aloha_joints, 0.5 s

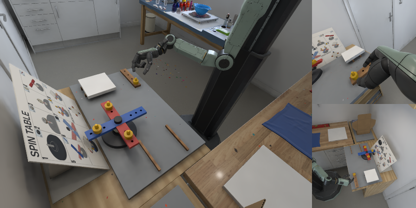R joints 59 -4 104 52 -64 4, 489 -279 81, 64 49 -60, 61 -79 0, 27, tips 19 24 149, 20 89 150, 8 52 89, -13 48 80. Torso joints 779. Base. Camera 933 363 606, -49 -50 -71, -79 61 11
[1.034, -0.076, 1.808, 0.907, -1.113, 0.061, 0.24, 0.019, 0.024, 0.149, 0.020, 0.089, 0.150, 0.008, 0.052, 0.089, -0.013, 0.048, 0.080, 0.779, 0.000, 0.000, 0.000]

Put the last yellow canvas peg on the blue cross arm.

[0.911, -0.076, 1.764, 0.857, -1.000, 0.117, 0.24, 0.019, 0.023, 0.149, 0.019, 0.088, 0.150, 0.007, 0.053, 0.089, -0.013, 0.048, 0.079, 0.779, 0.000, 0.000, 0.000]
